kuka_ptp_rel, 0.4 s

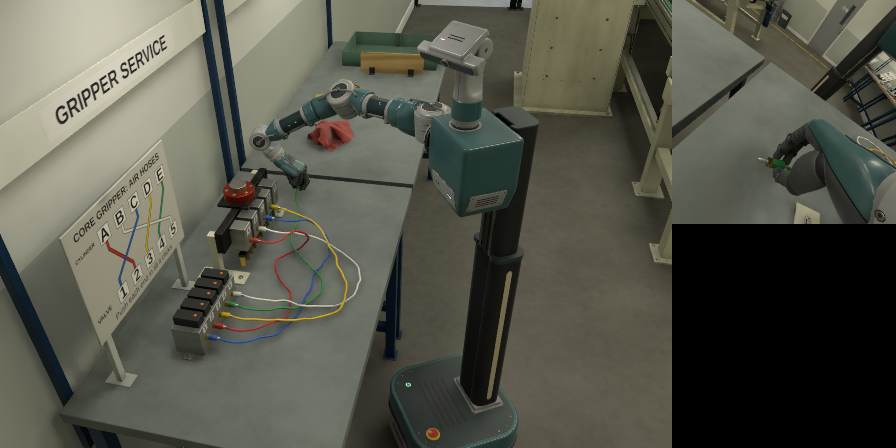R joints 85 64 -120 50 -63 100 14, 387 -549 58, -5 -6 -100, -84 54 1, 8, tips 15 34 124, 25 57 126, 6 58 125, -10 43 56, -22 42 51. Torso joints 765. Base. Camera 726 1212 1164, -21 -79 -58, -96 28 -4

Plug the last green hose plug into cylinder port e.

PTP_REL {A1 10.45, A2 15.17, A3 -0.88, A4 33.58, A5 -16.65, A6 2.05, A7 1.40}
GRIP(0.0)
SET_torso({t1 4.5})
